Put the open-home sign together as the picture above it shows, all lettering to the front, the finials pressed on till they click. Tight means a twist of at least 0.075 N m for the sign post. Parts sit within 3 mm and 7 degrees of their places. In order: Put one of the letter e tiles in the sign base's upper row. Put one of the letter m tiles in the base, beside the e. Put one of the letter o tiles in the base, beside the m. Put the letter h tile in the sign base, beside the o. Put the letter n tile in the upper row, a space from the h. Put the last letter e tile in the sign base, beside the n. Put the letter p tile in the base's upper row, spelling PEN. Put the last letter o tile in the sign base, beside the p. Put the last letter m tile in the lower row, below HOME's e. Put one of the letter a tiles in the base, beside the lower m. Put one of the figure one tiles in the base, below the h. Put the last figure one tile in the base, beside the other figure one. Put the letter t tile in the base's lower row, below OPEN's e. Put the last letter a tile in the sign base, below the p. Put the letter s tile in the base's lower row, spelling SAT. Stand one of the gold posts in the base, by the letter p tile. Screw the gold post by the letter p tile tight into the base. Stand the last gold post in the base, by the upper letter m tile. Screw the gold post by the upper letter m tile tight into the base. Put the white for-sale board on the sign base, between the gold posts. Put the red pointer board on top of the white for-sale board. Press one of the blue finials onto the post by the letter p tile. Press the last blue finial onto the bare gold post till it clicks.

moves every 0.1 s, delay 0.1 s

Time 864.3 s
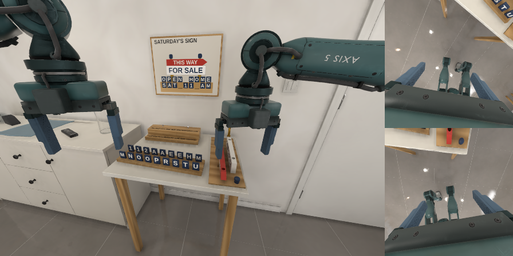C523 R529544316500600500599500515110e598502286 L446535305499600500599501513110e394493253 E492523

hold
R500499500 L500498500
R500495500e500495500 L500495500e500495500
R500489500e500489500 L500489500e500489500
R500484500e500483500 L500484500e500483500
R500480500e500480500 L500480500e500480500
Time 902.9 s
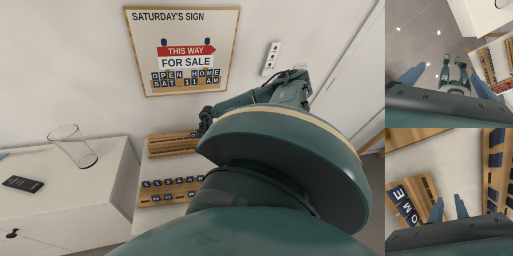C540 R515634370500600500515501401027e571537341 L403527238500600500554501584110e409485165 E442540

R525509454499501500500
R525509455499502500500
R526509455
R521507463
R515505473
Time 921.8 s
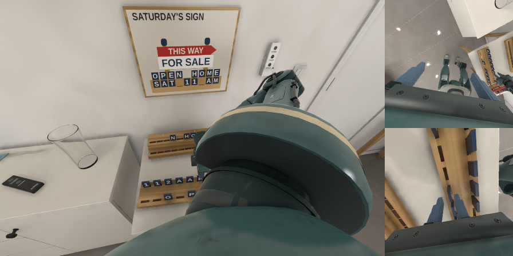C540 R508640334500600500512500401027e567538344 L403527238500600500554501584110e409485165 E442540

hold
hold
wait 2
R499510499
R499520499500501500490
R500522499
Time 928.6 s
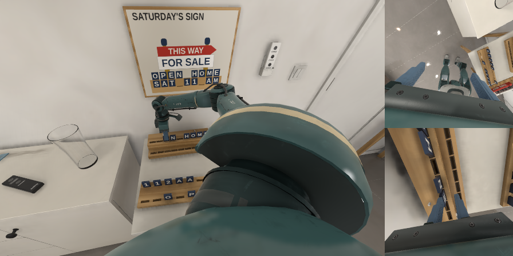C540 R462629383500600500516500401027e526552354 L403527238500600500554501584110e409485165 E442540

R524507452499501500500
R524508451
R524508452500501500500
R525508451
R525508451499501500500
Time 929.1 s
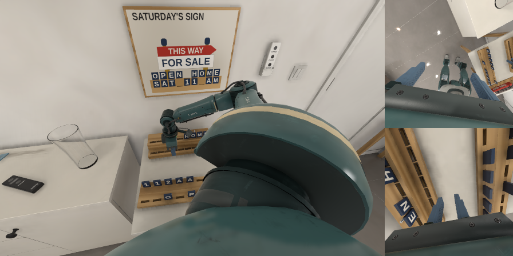C540 R475633357500600501515501401027e544549353 L403527238500600500554500584110e409485165 E442540

R524508452
R524507452499501500500
R524507452
R525508452499501499500
R524507453
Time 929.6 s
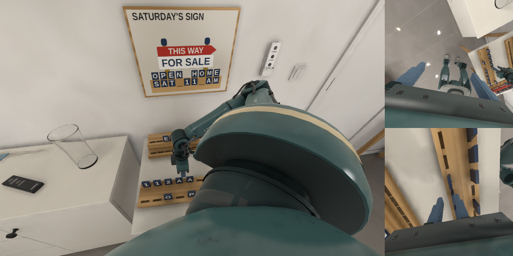C540 R489637330500600500513500401027e553547350 L403527238500600500554501584110e409485165 E442540

R520506460500501500500
R515504470e498502500
R508502483
hold
hold
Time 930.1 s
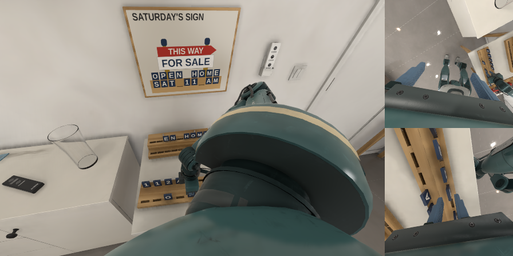C540 R497640314500600500512500401027e554549349 L403527238500600500554501584110e409485165 E442540

hold
R500500500
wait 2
R501510501
R501520501500500500490
R501523500
R500521500
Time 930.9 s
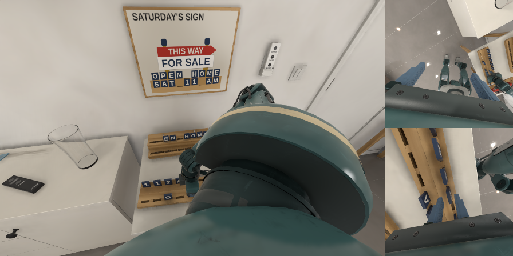C540 R497644314500600500512500401024e552551350 L403527238500600500554501584110e409485165 E442540

R500512500
R500503500
hold
R500500499500500500483
hold
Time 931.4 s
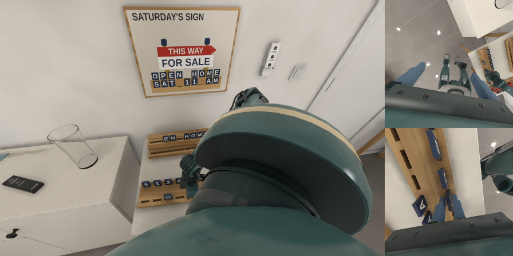C540 R497650314500600500512500401017e550554350 L403527238500600500554501584110e409485165 E442540

R500500500
hold
R500498500
R500488500
R499477501
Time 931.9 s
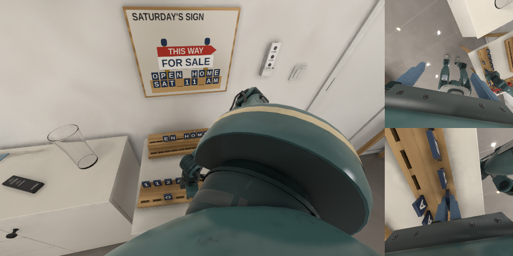C540 R497649314500600500512500401007e550554350 L403527238500600500554501584110e409485165 E442540

R496467505
R492462511500500499500
R483472523500500498500
R475485535500499497500
R470493541500499497500
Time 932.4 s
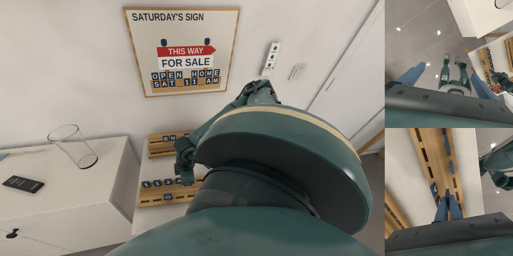C540 R492633322502600500512500401007e555547349 L403527238500600500554501584110e409485166 E442540

R468496543501499497500
R468497543501499497500e474503508
R469497543501499498500
R469496544501499498500
R469497543501499497500
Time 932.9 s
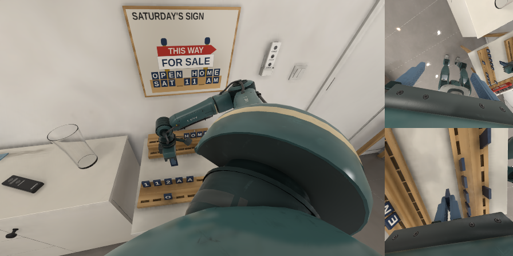C540 R474630346508600500514499401007e542548353 L403527238500600500554501584110e409485165 E442540

R468497543501499497500
R469497543501499497500
R469496544501499497500
R470497544502499498500
R473500543502499498500
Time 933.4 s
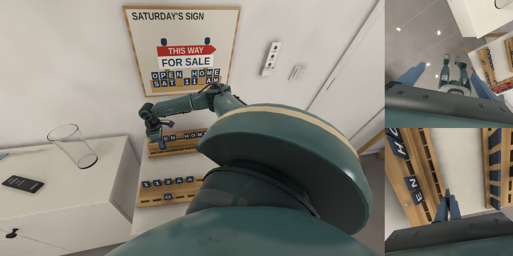C540 R458628367513599501516499401007e523552354 L403527238500600500554501584110e409485165 E442540

R477503541501499498500
R485506534
R493508526
R498508515
R500507505
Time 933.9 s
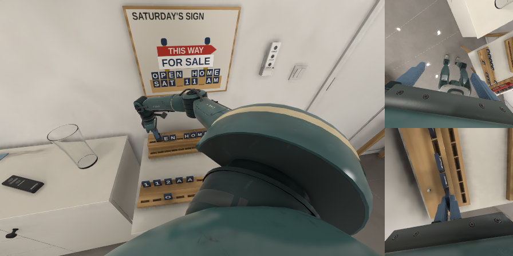C540 R448630387516599501517499401007e503555350 L403527238500600500554501584110e409485165 E442540

hold
hold
hold
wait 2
R500501500
R501502499501500500500
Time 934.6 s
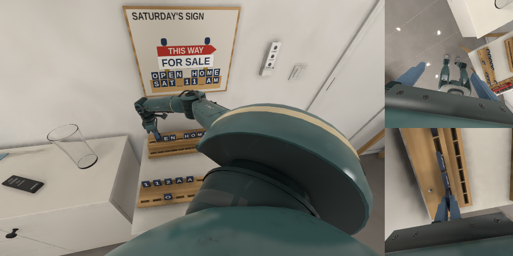C540 R448632388515599502517499401007e502556350 L403527238500600500554501584110e409485165 E442540

R500503499
R500504500
R499504500
R499504500
R499504500500500501500
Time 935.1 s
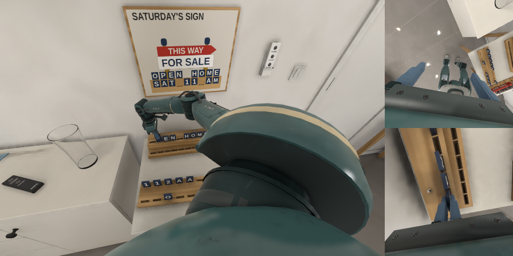C540 R448633388515599503517500401007e502557350 L403527238500600500554500584110e409485166 E442540

R500504500499500504500
R501504500499500506500
R502504500499500506500
R502504500499500506500
R501504501499500507500
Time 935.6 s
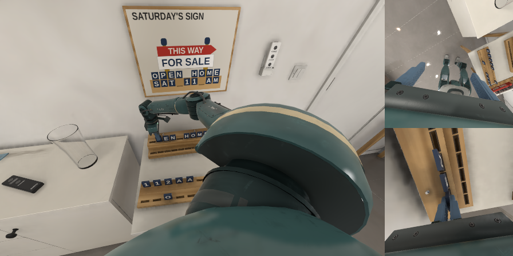C540 R448636387507600501517500401007e506558350 L403527238500600500554501584110e409485165 E442540

R501503501499500506500
hold
R501501500500500501500
hold
hold
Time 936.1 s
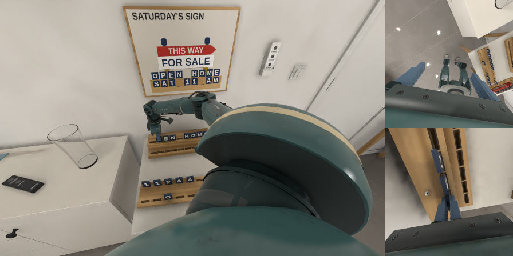C540 R449637388500600500517500401007e511558352 L403527238500600500554500584110e409485166 E442540

R500501500500500499520
hold
hold
hold
hold
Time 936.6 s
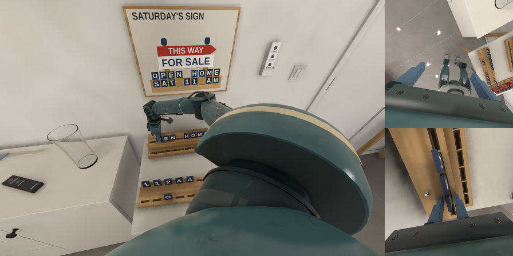C540 R449637388501600500517500401027e510558351 L403527238500600500554501584110e409485165 E442540

hold
R500496500
R500486500
R501480496
R503482487
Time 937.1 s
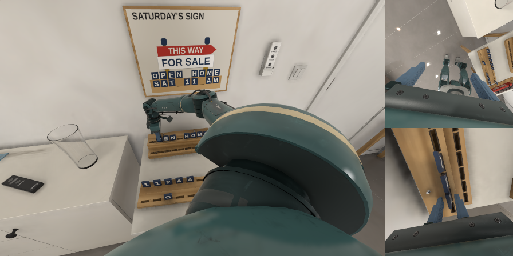C540 R449633387500600500517500401027e511557352 L403527238500600500554501584110e409485165 E442540

R507489476500501500500
R511499463
R514507454499501500500
R515509451
R515508449500501500500e520497500
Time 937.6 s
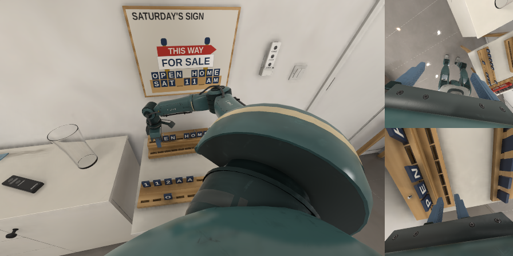C540 R454631369500600501516500401027e524554354 L403527238500600500554501584110e409485165 E442540

R514508450500501500500e515497500
R514508450499501500500
R515508450
R514508451499501500500
R514508451
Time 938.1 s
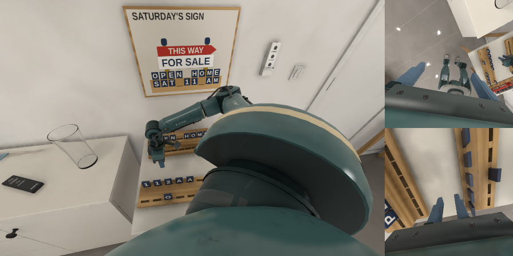C540 R462635344500600501514501401027e532553354 L403527238500600500554501584110e409485165 E442540

R514508450500501500500
R514508450
R513507455499501500500
R511505465
R507504477
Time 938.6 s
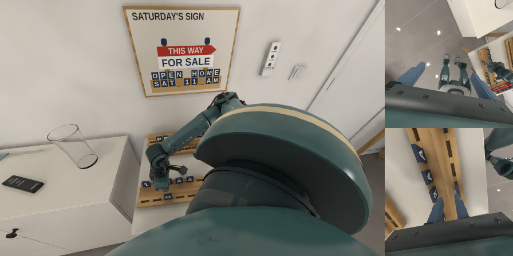C540 R470639315500600500512500401027e532559352 L403527238500600500554501584110e409485165 E442540

R503502490
hold
R500500500
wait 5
R500509500
R500518500500500500490
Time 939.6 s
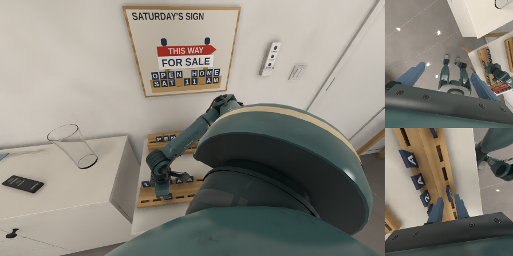C540 R471640311500600500512500401027e531561352 L403527238500600500554501584110e409485165 E442540

R500521500e494506498
R500520500
R500512500
hold
hold
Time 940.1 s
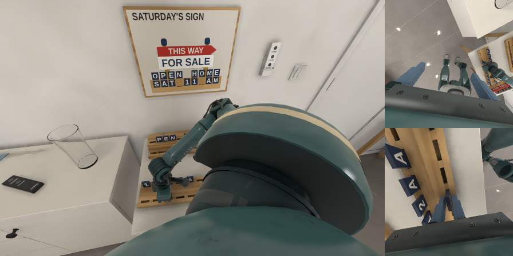C540 R471650311500600500512500401017e528564351 L403527238500600500554501584110e409485165 E442540

R500500500500500500483
hold
hold
hold
R500498500
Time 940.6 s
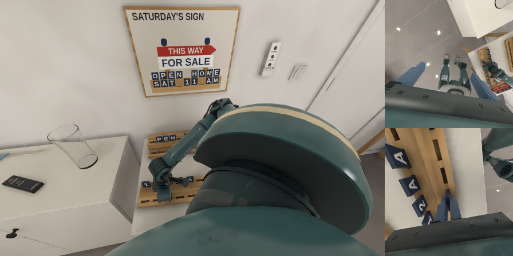C540 R471650311500600500512500401007e528564351 L403527238500600500554501584110e409485165 E442540

R500488500
R499475500
R498462502
R496456507500500499500
R490464520500500498500
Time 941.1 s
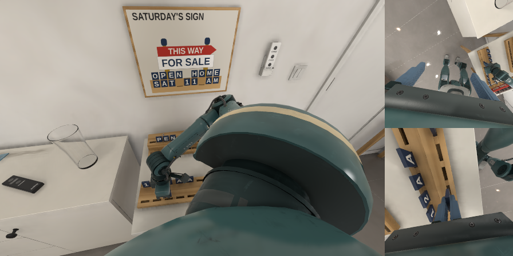C540 R471642311500600500512500401007e530560352 L403527238500600500554501584110e409485165 E442540

R484477534500500497500
R479487543501499497500
R477492547501499497500
R477493549501499496500
R476493549501499497500e483493502
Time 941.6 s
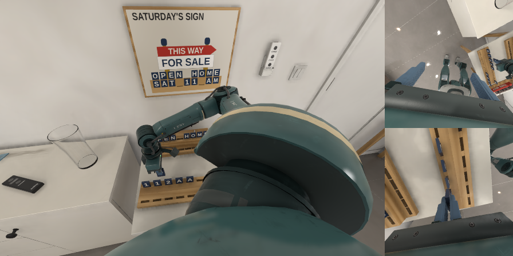C540 R463627327504600501513500401007e529554354 L403527238500600500554501584110e409485165 E442540

R476494549501499497500
R477494549501499497500
R477493548501499497500
R477494549501499497500
R477495549501499497500
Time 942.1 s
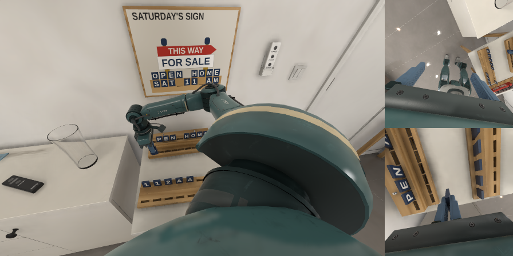C540 R450623355511599501515500401007e517552354 L403527238500600500554501584110e409485165 E442540

R478497547502499497500
R483507542502499498500
R488518535
R493522526501499500500
R496520518
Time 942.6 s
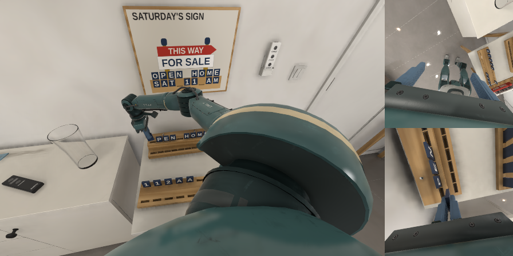C540 R439625381516599502516499401007e497554348 L403527238500600500554501584110e409485165 E442540

R499515509
R500509502
hold
R500501500
hold
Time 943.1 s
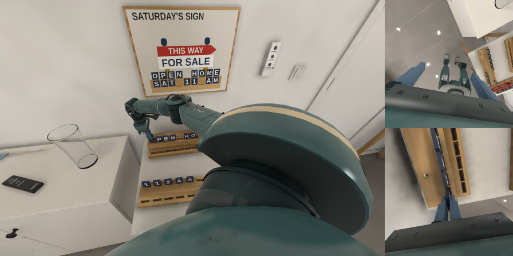C540 R438631386515599503517500401007e490557344 L403527238500600500554501584110e409485165 E442540

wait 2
R500501500
R501503500
R501504499
R500505500
R500504500
R499503499
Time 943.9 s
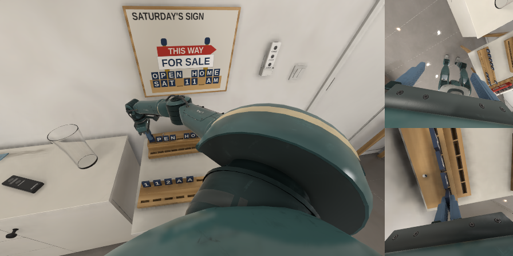C540 R438633386515599503517500401007e489558344 L403527238500600500554501584110e409485165 E442540

R499505500500500501500
R500505500499500503500
R501504501499500506500
R502504501499500507500
R502504500499500507500
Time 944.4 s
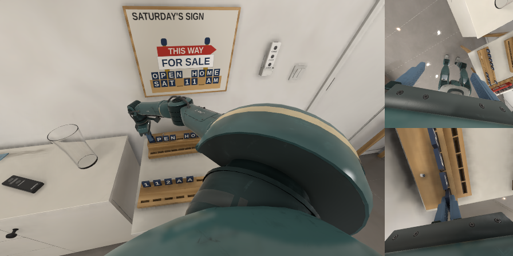C540 R438635386511599502517500401007e492559345 L403527238500600500554500584110e409485166 E442540

R502504500499500507500
R501503500499500506500
hold
hold
R500501500
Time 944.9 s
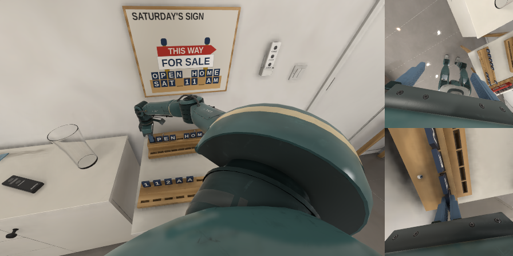C540 R438637386500600500517500401007e500560348 L403527238500600500554501584110e409485165 E442540

hold
R500500500500500500520
hold
hold
hold
